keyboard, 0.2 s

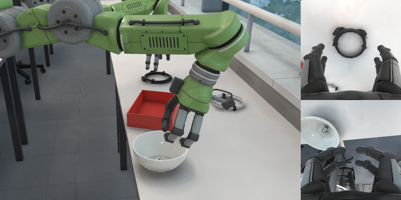R 51 405 679, -37 93 -3, 8 0 -100, 21, tips 18 -19 130, 18 19 130, -18 18 130, -18 -18 130. L 37 487 1452, 0 100 0, 39 0 92, 126, tips 18 74 146, 18 -74 147, -18 -74 146, -18 74 146. Camera 565, 0 42 91, 100 -1 0

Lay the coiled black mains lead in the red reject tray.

L> a3 f28 s2 q1
